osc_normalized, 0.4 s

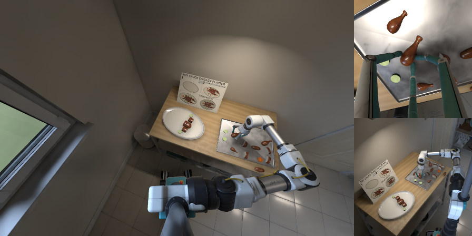R 418 -536 23, 0 0 -100, -95 -31 0, 32, tips 0 -41 200, 12 6 199, -12 7 200. Base. Camera 61 -15 1036, 49 -1 -87, -4 -100 -1

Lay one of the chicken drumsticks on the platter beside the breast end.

[-0.001, -0.002, 0.153, 0.000, 0.000, 0.000, 0.80, 0.000, 0.000, 0.000, 0.000, 0.000, 0.000, 0.000, 0.000, 0.000, 0.000, 0.000, 0.000]
